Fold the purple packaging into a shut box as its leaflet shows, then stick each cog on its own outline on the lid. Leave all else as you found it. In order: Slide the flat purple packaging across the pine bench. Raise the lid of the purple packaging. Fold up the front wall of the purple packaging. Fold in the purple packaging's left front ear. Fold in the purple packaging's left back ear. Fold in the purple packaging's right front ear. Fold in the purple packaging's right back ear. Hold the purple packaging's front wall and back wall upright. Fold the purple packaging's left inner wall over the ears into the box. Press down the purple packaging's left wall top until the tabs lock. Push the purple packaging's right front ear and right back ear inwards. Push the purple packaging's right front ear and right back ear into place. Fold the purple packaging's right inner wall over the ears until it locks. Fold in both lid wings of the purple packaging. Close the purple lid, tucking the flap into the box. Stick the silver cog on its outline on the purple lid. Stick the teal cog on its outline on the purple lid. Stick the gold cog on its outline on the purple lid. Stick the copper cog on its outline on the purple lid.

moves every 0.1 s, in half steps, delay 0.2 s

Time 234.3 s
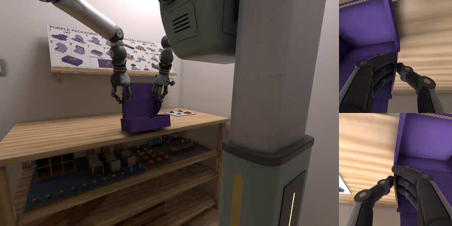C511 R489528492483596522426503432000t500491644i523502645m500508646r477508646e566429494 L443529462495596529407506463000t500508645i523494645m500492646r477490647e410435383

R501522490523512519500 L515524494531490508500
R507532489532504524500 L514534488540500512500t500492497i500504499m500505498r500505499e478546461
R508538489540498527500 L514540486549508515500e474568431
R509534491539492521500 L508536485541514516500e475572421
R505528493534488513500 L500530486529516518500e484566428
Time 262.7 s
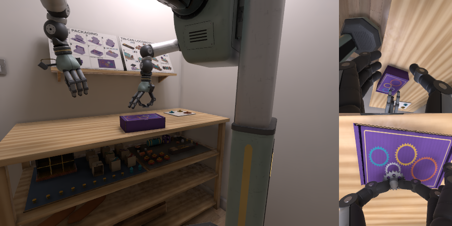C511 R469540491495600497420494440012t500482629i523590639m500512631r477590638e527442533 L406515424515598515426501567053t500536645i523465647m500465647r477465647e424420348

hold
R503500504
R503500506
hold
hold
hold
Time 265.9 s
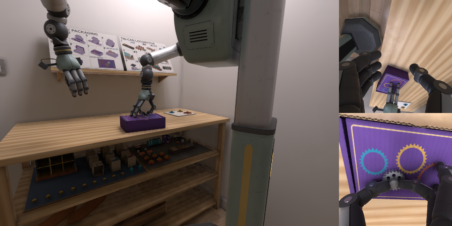C511 R468552491495600497420494440012t500482628i523580644m500512631r477581643e527449532 L406515424515598515426501567053t500536645i523465647m500465647r477465647e424419348

Rt500501499i500506497r500505497
hold
Ri500502498m500497498r500503498
Ri500501499
hold
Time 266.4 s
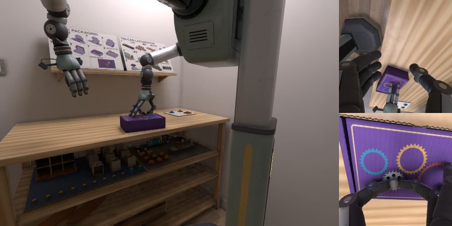C511 R468552491495600497420494440012t500482628i523589639m500512631r477589639e526449532 L406515424515598515426501567053t500536645i523465647m500465647r477465647e424420348

hold
hold
R502502500
R502508500
R504514499
R504516499
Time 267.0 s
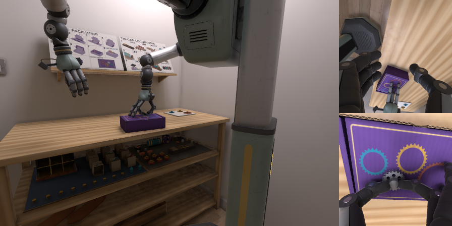C511 R468553491495600497420494440012t500482628i523590638m500512631r477590638e526450532 L406515424515598515426501567053t500536645i523465647m500465647r477465647e424420348

R504516499t500502500m500496499
Rt500503501i500497502m500495499r500497502
Ri500494504m500493498r500494504
Rt500504501i500493504r500493504
Ri500493504m500492497
Rr500493504
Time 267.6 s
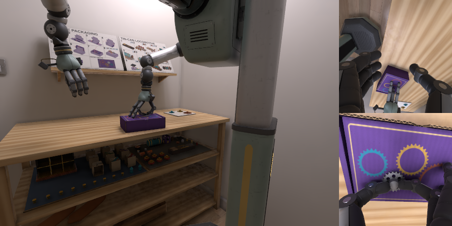C511 R468554491495600497420494440012t500482626i523589639m500511629r477590639e526450532 L406515424515598515426500567053t500536645i523465647m500465647r477465647e424420348

R504506499i500493504r500493504
R504496499t500505500e493492497
R504494499
R504492499r500493504
hold
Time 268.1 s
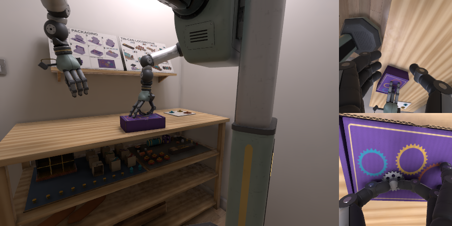C511 R468553491495600496420494440011t500482628i523585642m500511630r477587641e526450532 L406515424515598515426501567053t500536645i523465647m500465647r477465647e424420348

Rt500503499i500497501m500495497r500494503
Rt500502499i500500499m500496498r500499500
Ri500504498m500497498r500502499
Ri500506497r500505498
Ri500506497m500496498r500505497
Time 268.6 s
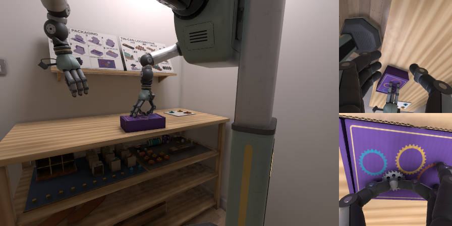C511 R468552491495600497420494440011t500482628i523580644m500511630r477581643e526449532 L406515424515598515426500567053t500536645i523465647m500465647r477465647e424420348

Ri500504497r500504498
Rt500501500i500504498r500503498
Ri500506497r500504497
Ri500505496r500505496
Rt500502499i500505496r500505496
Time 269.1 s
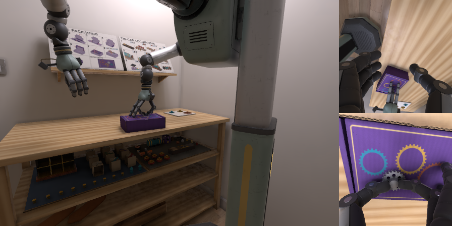C511 R468552491495600497420494440012t500482628i523587640m500512631r477588640e526449532 L406515424515598515426501567053t500536645i523465647m500465647r477465647e424420348

Ri500505496m500497499r500505496
Ri500505496r500505496
Ri500505496r500505496
Ri500505496r500504497
hold
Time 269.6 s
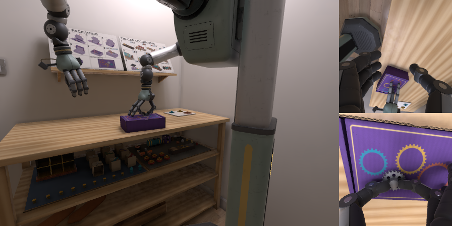C511 R468552491495600497420494440012t500482628i523595635m500512631r477594635e526449532 L406515424515598515426501567053t500536645i523465647m500465647r477465647e424420348

hold
hold
R504498501500502500500
R505498503500506500500
hold
R502502502
